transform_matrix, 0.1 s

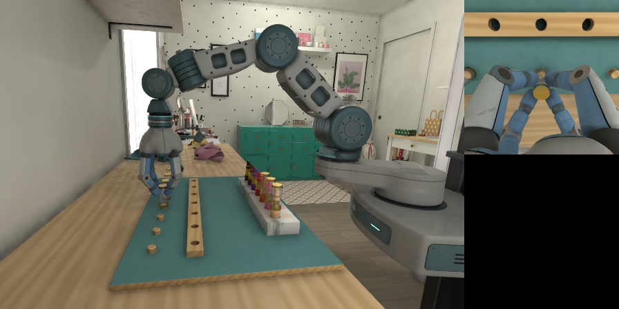R 674 1 68, 0 0 -100, 54 84 0, 19, tips 0 -19 158, 19 0 157, 0 19 158, -19 0 158. Base. Camera 466 597 282, 5 -98 -20, -100 -5 2
matrix: -0.840 0.542 0.000 0.674 0.542 0.840 0.003 0.001 0.001 0.002 -1.000 0.068; gripper: 0.019; thumb: 0.000 -0.019 0.158; index: 0.019 0.000 0.157; middle: 0.000 0.019 0.158; ring: -0.019 0.000 0.158
base: 0.000 0.000 0.000

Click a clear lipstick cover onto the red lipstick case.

matrix: -0.840 0.542 0.000 0.670 0.542 0.840 0.003 -0.001 0.002 0.003 -1.000 0.095; gripper: 0.004; thumb: 0.000 -0.007 0.151; index: 0.001 0.000 0.148; middle: 0.000 0.000 0.147; ring: -0.001 0.000 0.148
base: 0.000 0.000 -0.001
